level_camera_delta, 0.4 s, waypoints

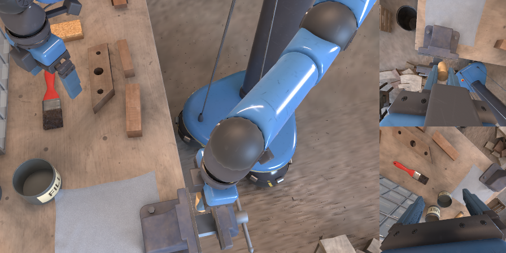R -263 586 434, 0 100 0, 84 0 -55, 94. L 36 671 217, -17 99 -3, -21 -1 98, 25. Camera 880, 1 87 49, 100 -2 0

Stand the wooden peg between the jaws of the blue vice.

R500500500 L511501485499500500475
